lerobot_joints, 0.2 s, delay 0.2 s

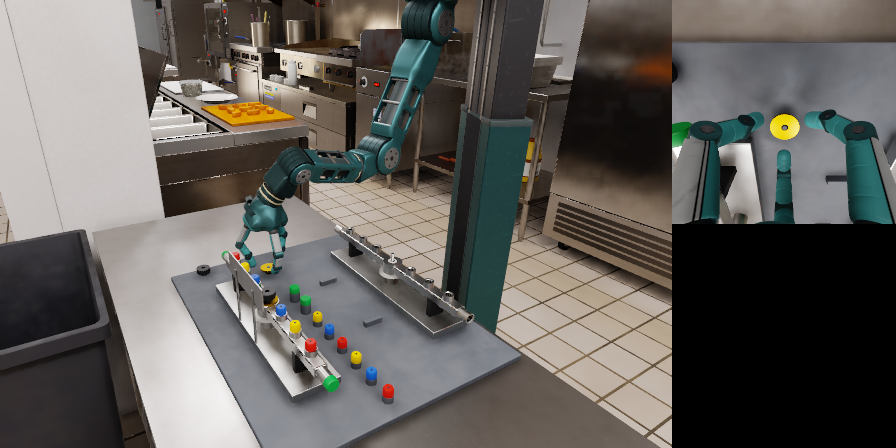R joints -39 22 81 -26 -73 -137, 481 261 42, 0 0 -100, -100 6 0, 55, tips 0 -35 152, 31 18 152, -31 18 152. Torso joints 637. Base. Camera 396 1237 571, -7 -91 -41, -100 7 0
{"j1.pos": -38.6, "j2.pos": 22.0, "j3.pos": 80.9, "j4.pos": -26.5, "j5.pos": -72.7, "j6.pos": -137.0, "grip.pos": 37, "thumb_x.pos": 0.0, "thumb_y.pos": -35.5, "thumb_z.pos": 152.2, "index_x.pos": 31.3, "index_y.pos": 18.1, "index_z.pos": 151.9, "middle_x.pos": -31.4, "middle_y.pos": 18.1, "middle_z.pos": 151.9, "t1.pos": 637.1, "forward.pos": 0.0, "left.pos": 0.0, "turn_left.pos": 0.0}

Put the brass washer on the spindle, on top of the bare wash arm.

{"j1.pos": -38.8, "j2.pos": 21.8, "j3.pos": 78.9, "j4.pos": -27.3, "j5.pos": -70.7, "j6.pos": -135.9, "grip.pos": 28, "thumb_x.pos": 0.0, "thumb_y.pos": -32.4, "thumb_z.pos": 151.9, "index_x.pos": 28.6, "index_y.pos": 17.1, "index_z.pos": 151.7, "middle_x.pos": -28.6, "middle_y.pos": 17.1, "middle_z.pos": 151.7, "t1.pos": 637.1, "forward.pos": -0.1, "left.pos": 0.0, "turn_left.pos": 0.0}
